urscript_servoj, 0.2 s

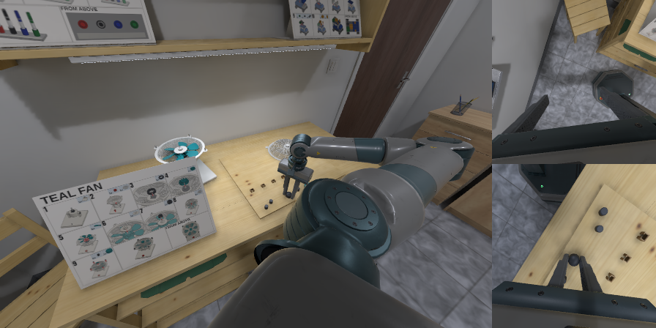R joints 98 121 -114 131 -104 81 -74, 210 -580 23, -1 0 -100, 100 -6 -1, 28. L joints 13 116 5 110 121 -98 21, 378 532 386, 0 0 -100, 0 -100 0, 128. Torso joints 671. Base. Head -56 40. Camera 99 -70 606, 43 -63 -64, -83 -56 0
servoj([1.7190, 2.1058, -1.9883, 2.2940, -1.8187, 1.4102, -1.2876]) # right
rq_move(200) # right
servoj([0.2320, 2.0285, 0.0920, 1.9234, 2.1139, -1.7131, 0.3600]) # left
rq_move(0) # left
set_torso([0.671])
set_base([0.000, 0.000, 0.0000])
set_head([-0.9706, 0.6985])

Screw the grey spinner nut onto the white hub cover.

servoj([1.7178, 2.1057, -1.9859, 2.2922, -1.8167, 1.4112, -1.2897]) # right
rq_move(220) # right
set_base([0.000, 0.000, -0.0004])
